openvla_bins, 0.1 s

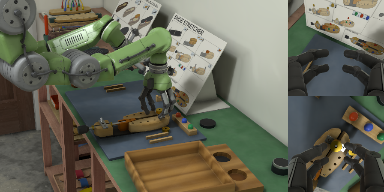R 44 52 1644, -2 90 43, 82 26 -51, 36, tips 19 -26 147, 18 26 147, -18 26 147, -18 -25 146. L -16 -108 1817, 43 47 77, 75 29 -60, 28, tips 18 22 130, 18 -21 130, -18 -22 131, -18 22 131. Base. Camera 816, 2 -90 -43

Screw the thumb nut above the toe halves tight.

130 128 128 129 108 118 74 128 128 128 128 128 128 128 128 128 128 128 128 128 128 128 128 128 128 56 128 128 128 128 128 128 128 128 128 128 128 128 128 128 128
